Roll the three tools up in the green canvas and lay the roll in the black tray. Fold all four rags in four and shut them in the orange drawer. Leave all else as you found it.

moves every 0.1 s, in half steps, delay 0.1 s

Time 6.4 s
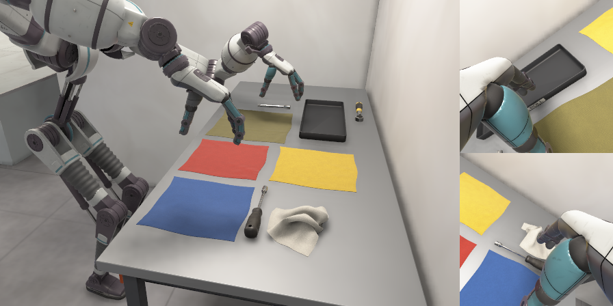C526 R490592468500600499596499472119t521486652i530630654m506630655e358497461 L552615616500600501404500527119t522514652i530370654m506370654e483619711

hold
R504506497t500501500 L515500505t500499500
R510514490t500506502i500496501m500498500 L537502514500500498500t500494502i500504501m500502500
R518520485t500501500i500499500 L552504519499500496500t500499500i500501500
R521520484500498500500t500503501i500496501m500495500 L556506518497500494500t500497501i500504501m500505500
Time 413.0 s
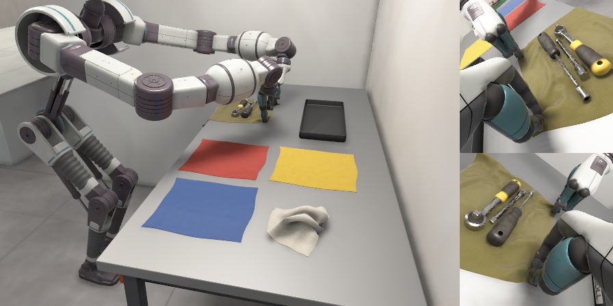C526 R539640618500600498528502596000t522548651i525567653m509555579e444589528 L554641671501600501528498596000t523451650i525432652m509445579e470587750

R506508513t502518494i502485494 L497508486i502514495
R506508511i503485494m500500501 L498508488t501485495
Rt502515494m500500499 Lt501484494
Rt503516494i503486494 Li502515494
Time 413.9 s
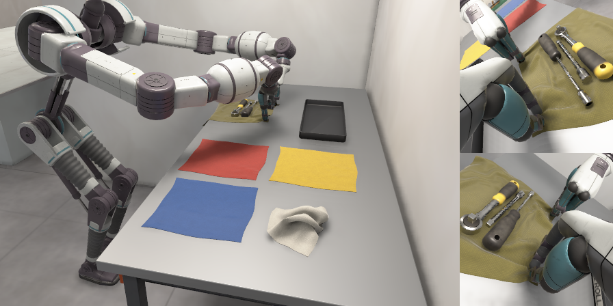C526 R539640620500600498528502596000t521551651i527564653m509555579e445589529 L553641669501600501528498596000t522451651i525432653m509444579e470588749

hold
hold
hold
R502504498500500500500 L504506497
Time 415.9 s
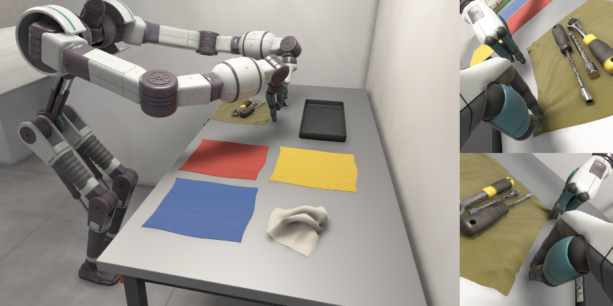C526 R548639617506600499527500596000t521551654i525567656m509554593e447588532 L562639666506600498528500596000t522451652i525432653m509444579e474588743

Rt501502498i501496499
hold
hold
Rt500504499
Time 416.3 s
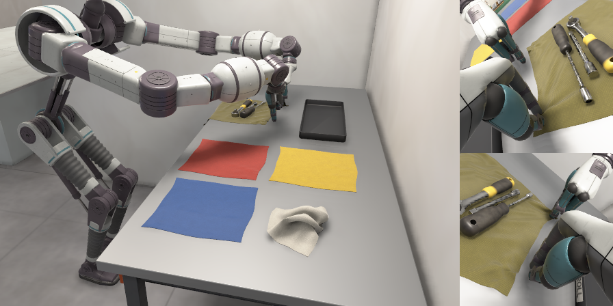C526 R548638617507600499527500596000t521549653i525566655m509554590e447588532 L562639666506600498528500596000t522451652i525432653m509444579e473588744

Rm500500499
R500498500
R498494498500500502500t501501499i500501500m500500501
R495490497501502504500t501499499i500502500m500500503
R493490497501502504500t501495499i499508500m500500504
R491490498499502504500t500498500i499502500
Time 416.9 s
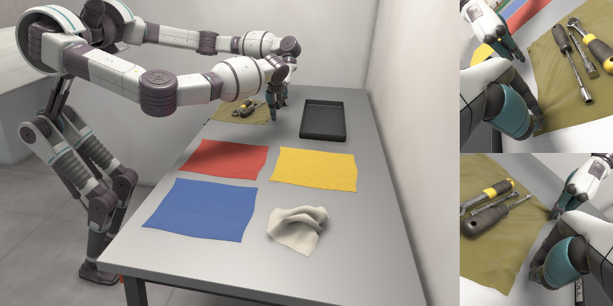C526 R548637617505600499528500596000t521549653i525567656m509554591e447588531 L562639666506600498528500596000t522451652i525432653m509444579e473588744

R491492498499502504500t500496501i499504500
R491494498499502504500t500497500
R489496498501502504500t500495500i499505499
R490496500501502504500t500499500i500501500
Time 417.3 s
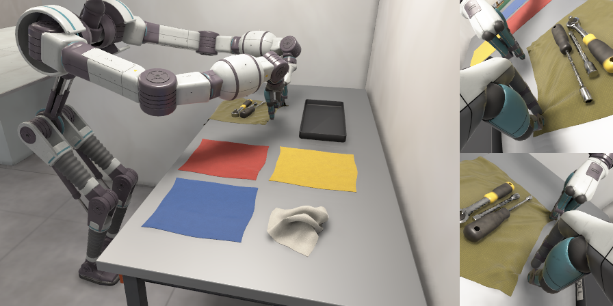C526 R546636616502600498529501596000t521545653i524571655m509554593e447587530 L562639666506600498528500596000t522451652i525432653m509444579e473588744

R490498500501502504500t500497500i500503500
R488498500i500502500
R486500499500502502500t500494500i499506500
R482502501t500499500i499502500
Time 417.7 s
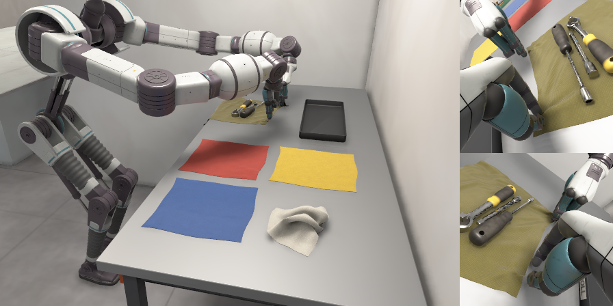C526 R543635616500600499530501595003t521541653i524575655m509554593e446587529 L562639666506600498528500596000t522451652i525432653m509444579e473588744

R480504502t500496500i499504500
R478504504t500498500i500501500
R480506502t500495500i499505500
R482508501t501499500i500501500
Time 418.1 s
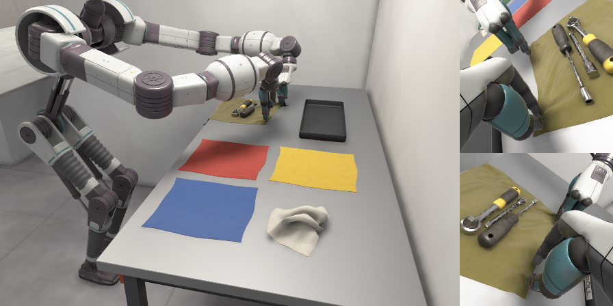C526 R539636617500600499531501595009t521537653i523579655m509554593e444587526 L562639666506600498528500596000t522451652i525432653m509444579e473588744

R486508501t500496500i499504500
R490506502t500494500i499506500
R496508501t500492500i499508500
R500510500
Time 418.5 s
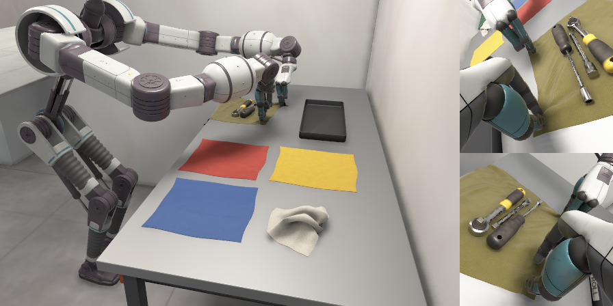C526 R536637617500600499531501595016t521533653i523583655m509554593e443589524 L562639666506600498528500596000t522451652i525432653m509444579e473588744

R500512500e502498502
R500514500
R500514500
R500514500
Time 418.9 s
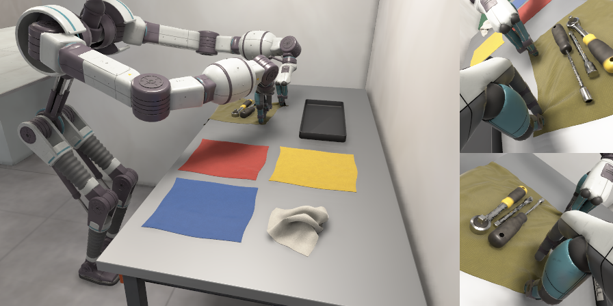C526 R536639617500600498531502595024t521527653i522589655m509554593e442589524 L562639666506600498528500596000t522451652i525432653m509444579e473588744

hold
hold
R502512502t500502500i500499500
Rt501505499i501495499m500500499
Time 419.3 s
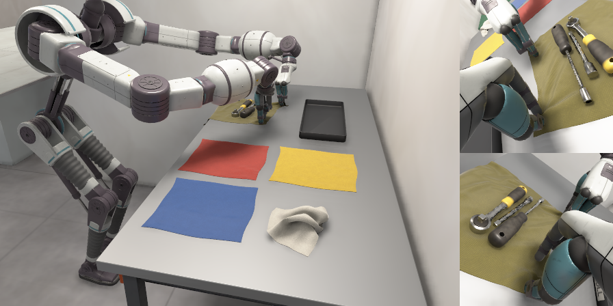C526 R536640617500600499531500595024t521527653i522588655m509554593e442590524 L562639666507600498528500596000t522451652i525432653m509444579e473588744

R503512504t501514497i502487497m500500496
R501512504t502521495i503480495m500499496
R501510504t501519495i503480495m500500496
R500508502t501513497i502485496m500500496
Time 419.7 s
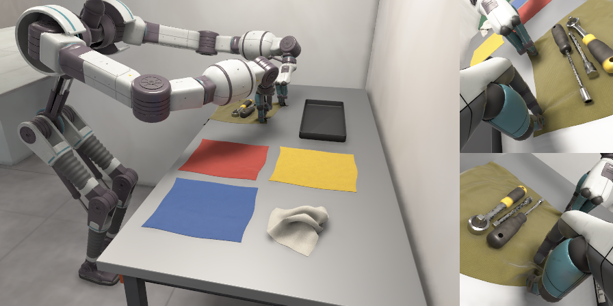C526 R537640618500600499531500595005t522540650i524578653m509554590e443590525 L562639666506600498528500596000t522450652i525431653m509444579e473588744

R500506502t500507499i502487497m500500496
R500506500t500505500i502488497m500500496
R500506502i502490497m500500496
Rt500503500i501491498m500500496
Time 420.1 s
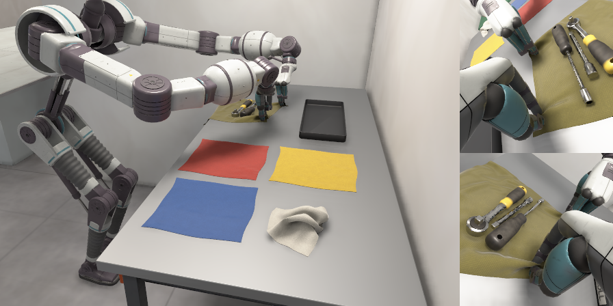C526 R537640619500600499531501595000t523551649i525571652m509554585e443590526 L562639665506600498528500596000t522450652i525431654m509444579e473588743

R501508504t500500501i501494499m500500496
R503508504i501495499
R503508504t500501500i501497499m500501498
Ri500497500
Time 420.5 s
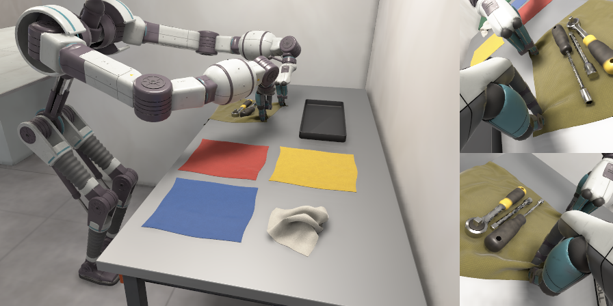C526 R537640620500600499531501595000t523548651i525569652m509554580e444590527 L562639665506600498528500596000t522450652i525431654m509444579e473588744

R501508504t500504499i500495499m500501499
R501508504t500507498i501492498
R504508509t501515495i502486495
R504508513t501516494i502485494
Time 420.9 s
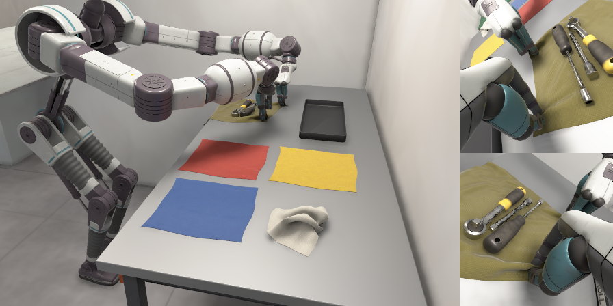C526 R537640621500600499531501595000t523548651i525567653m509555579e444590527 L562639666506600498528500596000t522450652i525431654m509444579e473588744

R504508511t501517494i503485494
Ri503485494
hold
Rt501517494i502484494
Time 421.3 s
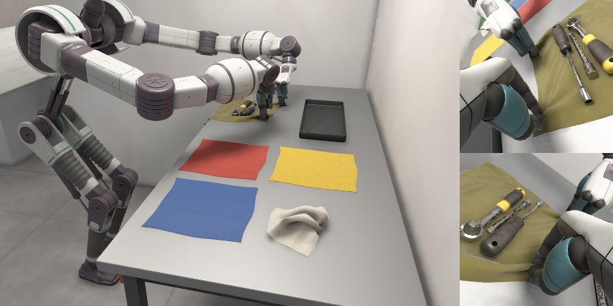C526 R538640622500600499531501595000t523548651i526567653m509556579e445590529 L562639666507600498528500596000t522450652i525431654m509444579e473588744

hold
Rt501518494
Ri503484493
Ri503483493
Rt501519493
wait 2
R502510500 L502502500
R506510499 L502504500
R511508496 L502506500
R515508495498498500500t502519493 L502506500500500502500
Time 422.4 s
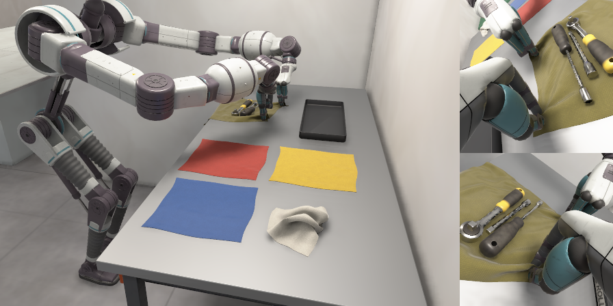C526 R539640622500600499531501595000t522548652i525567653m509556579e445590529 L562639666507600498528500596000t522450652i525431654m509444579e473588744

R517508493 L502506500
R517508493 L502506500
R517508493500500500500
R515508495 L502504500
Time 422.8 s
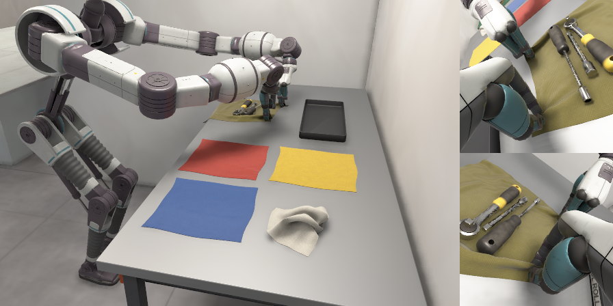C526 R542640621500600498530502595000t522548652i525567653m509556579e446589531 L562640666506600499528500596000t522450652i525431654m509444579e474588743

R515508493 L502504500
R515506493498498500500
R515506493e508492509 L502504500500500502500
R515506495500498498500e505494505
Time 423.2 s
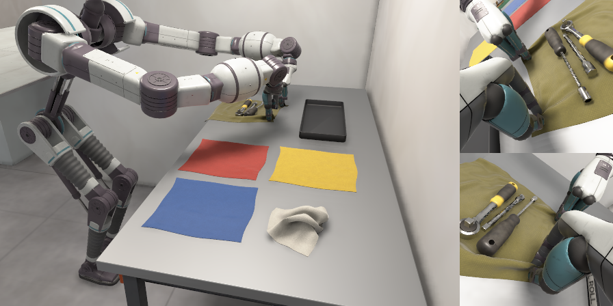C526 R544640620499600498529502596000t522548652i525567653m509556579e447589533 L562640666506600499528500596000t522450652i525431654m509444579e474588743

R515506493 L504504497
R515506493500500498500 L506506497
R515506493500500498500
R515506495 L508506499
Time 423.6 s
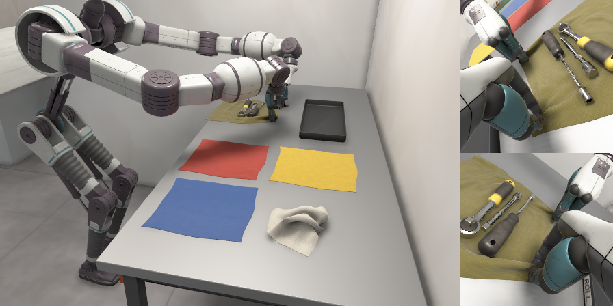C526 R547640619500600499529501596000t522548652i525567653m509556579e448588534 L562640666505600499528500596000t522450652i525432654m509444579e474588742

R515506495500500498500 L510506498
R515506495499500496500 L512506498
R515506495 L511506496
R513506496 L513506496
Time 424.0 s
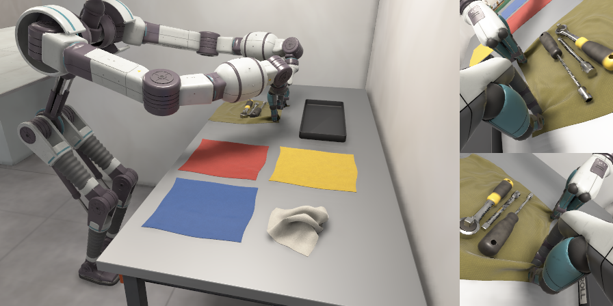C526 R550640618502600499528501596000t522548652i525567653m509556579e449588536 L564640665505600498528500596000t522450652i525432654m509444579e475588741

R513506496500500498500 L514506497
R515506493499498496500 L514506497
R515506493 L515506495
R515506493500500498500 L515506495
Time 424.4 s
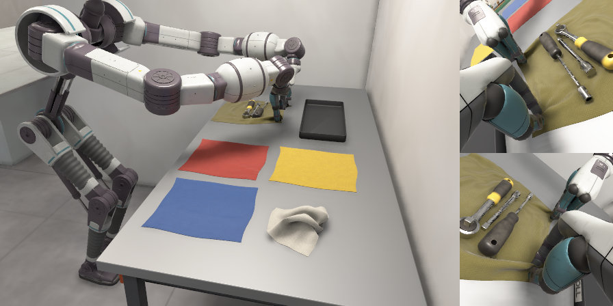C526 R552640618504600499527500596000t522548652i525567653m509556579e450588537 L566640665505600498528500596000t522450652i525432654m509444579e476588738

R513506496500500498500 L516506497
R509506496 L512506498
hold
hold
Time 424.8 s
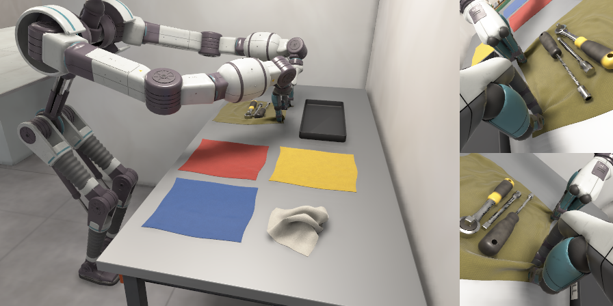C526 R554640617505600499527500596000t522548652i525567653m509556579e450588538 L568640664505600498528500596000t522450652i525432654m509444579e478588735

hold
R498496500499500496500 L498494500499500496500
R492486503499500492500 L494484503499500492500
R489478504498500490500 L491474504496500491500
